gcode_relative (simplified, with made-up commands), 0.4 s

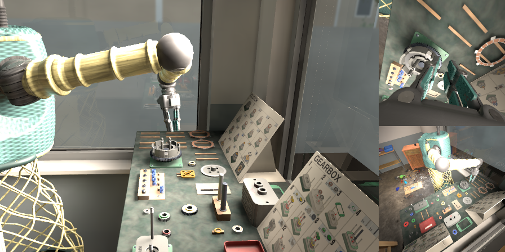R 655 -212 130, -2 -30 -95, 99 -13 2, 21. Base. Camera -69 -1436 640, 52 79 -33, 84 -54 3

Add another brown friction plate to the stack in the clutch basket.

G91 G1 X81.0 Y34.5 Z-19.1 A-0.3 B-3.1 C15.5 S21.1
